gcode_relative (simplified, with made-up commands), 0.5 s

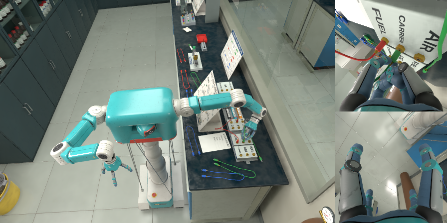R 401 -121 1186, 0 0 -100, 0 100 0, 126, tips 0 -73 123, 72 0 123, 0 72 123, -72 0 123. L 85 683 928, 58 -52 -63, -47 42 -78, 0, tips 0 -17 97, 8 0 124, 0 16 71, -8 0 124. Base. Camera 942 216 2226, -67 -4 -74, 4 100 -8

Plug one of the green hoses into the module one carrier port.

T2 G91 G1 X-1.4 Y0.0 Z-7.2
T2 M100 (index) -3.1 0.0 -1.8
T2 M100 (ring) -0.7 0.0 -1.2
